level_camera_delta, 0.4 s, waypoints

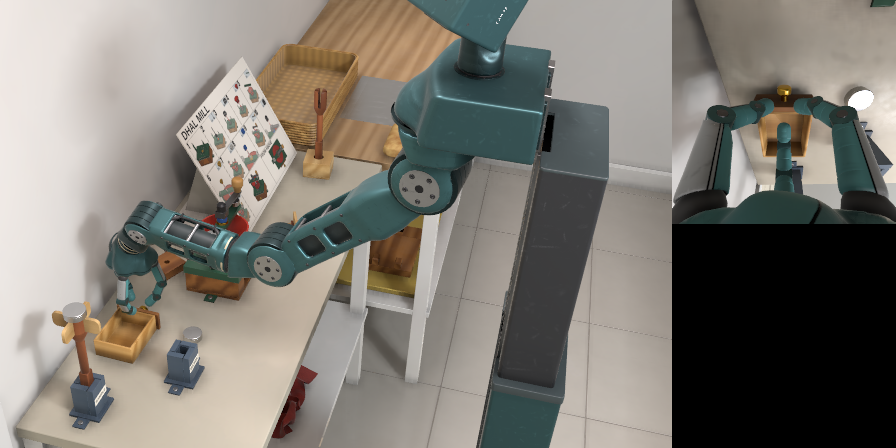R -358 1169 1343, 0 100 -1, 69 0 -73, 29, tips 0 -23 152, 20 11 153, -20 11 153. Base. Camera 1229, 2 58 81, 100 -4 0

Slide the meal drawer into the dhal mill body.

R500522501501500499501t500500500i500501500m500500500 B500500500
